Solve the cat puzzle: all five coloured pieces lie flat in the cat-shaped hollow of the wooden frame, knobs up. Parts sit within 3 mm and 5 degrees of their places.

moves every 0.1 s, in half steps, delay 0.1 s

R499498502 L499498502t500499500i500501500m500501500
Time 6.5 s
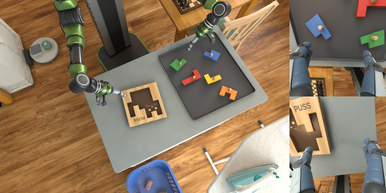C572 R443750330513599491403511479126t500425646i512574647m488574647e403690416 L571750410506599491406502465126t500575645i512426647m488426647e522685482

R500496500 L512496509499506496500t500491500i500509500m500509500
R501492498498500499500 L530494518497516487500t500488500i500512500m500512500
R501486496496500499500 L560490532494530476500t500489500i500511500m500511500
R500480492494500498500 L585484549494542466500t500489500i500511500m500511500
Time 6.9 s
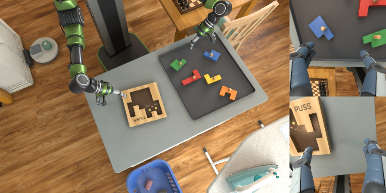C572 R444749329513599491403511479126t500425646i512574647m488574647e403690416 L575749412511599489404507472109t500564646i512437647m488437647e523685483

R501476490492500498500 L603478564494556459500t500489500i500511500m500511500
R501472488492500498500 L612470578497566456500t500489500i500511500m500511500
R503470488492500500500 L611468591501572455500t500489500i500511500m500511500
R503470488492500500500 L606466602507576456500t500489500i500511500m500511500
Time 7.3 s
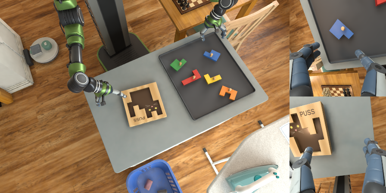C572 R444745327514598487403511479126t500425646i512574647m488574647e403690416 L593745424529594480405530505084t500551646i512450647m488450647e525686487

R501470488490500497500 L595466613511578459500t500489500i500511500m500511500
R501470488490500497500 L584466621516580461500t500489500i500511500m500511500
R502470486490500497500 L567470631522580464500t500489500i500512500m500512500
R501470488492500498500 L555472638527578468500t500488500i500512500m500512500
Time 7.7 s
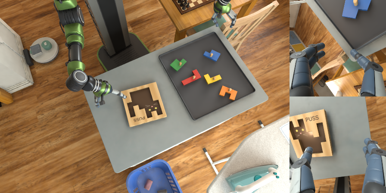C572 R445740325515597482403511478126t500425646i512574647m488574647e403690416 L608740442538588470426548547058t500538646i512463647m488463647e525688494

R501470488492500498500 L541478647532576471500t500488500i500512500m500512500
R501468488492500498500 L527480652536574474500t500487500i500513500m500513500
R501468488490500499500 L511482656542572480500t500496499i500503499m500503499
R501468490490500499500 L500482659547570485500t500493498i500506499m500506499
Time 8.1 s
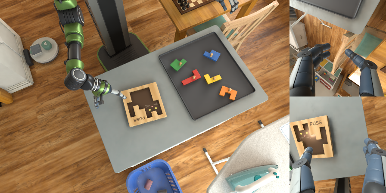C572 R445735322516596477403511478126t500425646i512574647m488574647e403690416 L614736466538588470461544580032t500525646i512476647m488476647e521692502

R500472492492500500500 L490482652548562490500t500498499i500502499m500502499
R500474492492500498500 L483482638545554495500t500494499i500505499m500505499
R500478494 L481484613540542498500t500499501i500502501m500502501
R500482494496500499500 L481486588533530500500t500499500i500501500m500501500
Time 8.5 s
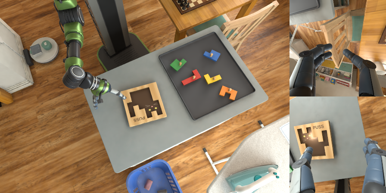C572 R445731321516595473403510477126t500425646i512574647m488574647e403690416 L612734487533592479489526596025t500521645i512479646m488479646e515694507

R499488496496500499500 L486490562525520500500t500502501i500499501m500499501
R499492498 L489492541516514500500i500500501m500500501
L493496525i500500501m500500501
R498496501 Li500501500m500501500
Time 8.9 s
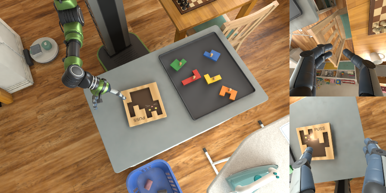C572 R445729320517594471403510477126t500425646i512574647m488574647e403690416 L610733498531594488501512599026t500522645i512479647m488479647e511696510

Li500500499m500500499
hold
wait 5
R497498503 L498496501
hold
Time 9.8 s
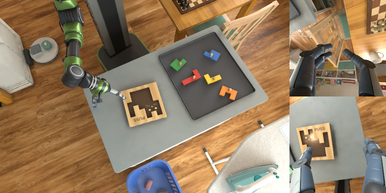C572 R445729320517594471403510477126t500425646i512574647m488574647e403690416 L609733499531595489501511599026t500522646i512479646m488479646e511696510

hold
hold
hold
B501500496
B505501486
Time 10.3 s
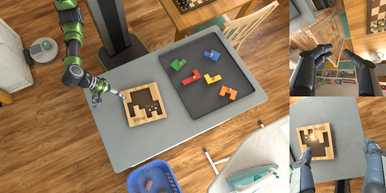C572 R445729320517594471403510477126t500425646i512574647m488574647e402690416 L609732499531595489501511599026t500522646i512479646m488479646e511696509

B510502473
B516502460
B520502449
B523503439
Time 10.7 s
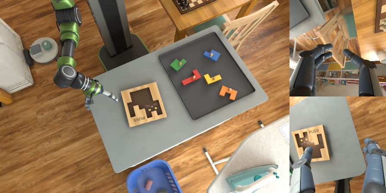C572 R431729316514594470401510486126t500425646i512574647m488574647e397690415 L612732479529594486511512599026t500522646i512479646m488479646e515696495

B526503431
B528503426
B528503425
R497498503 B528503425
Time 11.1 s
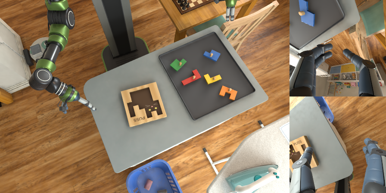C572 R400729310507594468401510507126t500425646i512574647m488574647e386690415 L610732432526595480531511594026t500522646i512479646m488479646e519696468

B527503428
B525503433
B522503442
B518503452
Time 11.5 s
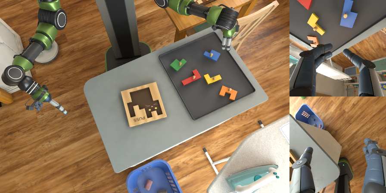C572 R367729312501594467404510527126t500425646i512574647m488574647e377690417 L598732387521595475550511586026t500522646i512479646m488479646e517696443

B513502464
L500498506 B509501477
B504500490
hold
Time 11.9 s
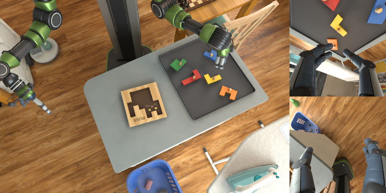C572 R353729315498594467407510536126t500425646i512574647m488574647e373690418 L590732368519595473558511581026t500522646i512479646m488479646e515696433

hold
hold
hold
hold
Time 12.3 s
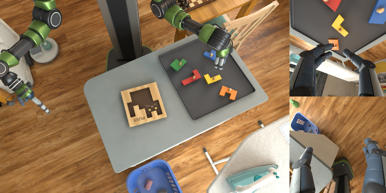C572 R353729315497594467407510536126t500425646i512574647m488574647e373690418 L590732368519594473558512581026t500522646i512479646m488479646e515696433

hold
hold
hold
hold
